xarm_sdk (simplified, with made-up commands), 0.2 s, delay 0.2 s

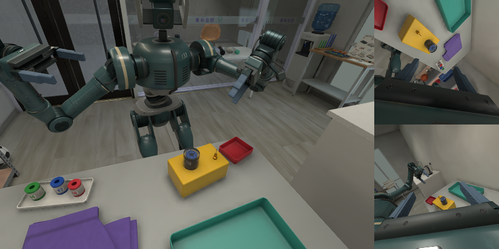R 303 -390 453, 62 78 -7, 77 -63 -15, 110. L 475 52 345, 8 -65 -76, 42 -67 62, 85. Base. Camera 838 -356 615, -68 43 -60, 51 86 4
right.set_servo_cartesian([303.4, -389.9, 453.1, -115.8, -80.7, -13.1])
right.set_gripper_position(850)
left.set_servo_cartesian([474.7, 51.8, 345.2, 140.8, 12.6, 22.1])
left.set_gripper_position(657)
base.move(0.0, 0.0, 0.0)

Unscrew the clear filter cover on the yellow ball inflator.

right.set_servo_cartesian([303.3, -390.1, 453.1, -115.7, -80.7, -13.2])
left.set_servo_cartesian([472.8, -45.0, 286.5, 163.1, -4.1, -6.2])
base.move(-0.1, 0.0, 0.0)
